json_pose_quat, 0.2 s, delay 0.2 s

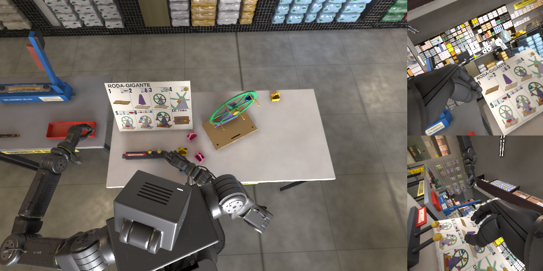R 365 -69 173, 81 25 -53, 33 56 76, 31, tips 13 17 104, 19 61 105, 5 61 105, -8 34 56, -17 33 50. L 556 207 316, 34 -51 -79, -78 32 -54, 0, tips 12 -35 104, 18 -42 105, 3 -41 105, -10 -42 102, -23 -44 92. Base. Camera 28 -104 1228, 33 -14 -93, -38 -93 1
{"right": {"position": [0.365, -0.069, 0.173], "rotation": [0.368, 0.347, 0.803, 0.315], "gripper": 0.031, "thumb": [0.013, 0.017, 0.104], "index": [0.019, 0.061, 0.105], "middle": [0.005, 0.061, 0.105], "ring": [-0.008, 0.034, 0.056], "little": [-0.017, 0.033, 0.050]}, "left": {"position": [0.556, 0.207, 0.316], "rotation": [0.018, -0.484, 0.813, -0.323], "gripper": 0.000, "thumb": [0.012, -0.035, 0.104], "index": [0.018, -0.042, 0.105], "middle": [0.003, -0.041, 0.105], "ring": [-0.010, -0.042, 0.102], "little": [-0.023, -0.044, 0.092]}, "base": [0.000, 0.000, 0.000]}

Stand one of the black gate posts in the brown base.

{"right": {"middle": [0.005, 0.062, 0.105], "little": [-0.017, 0.033, 0.049]}, "left": {"rotation": [0.018, -0.484, 0.814, -0.322], "thumb": [0.013, -0.039, 0.103], "index": [0.017, -0.039, 0.104], "middle": [0.004, -0.041, 0.105]}, "base": [-0.003, 0.053, -0.001]}
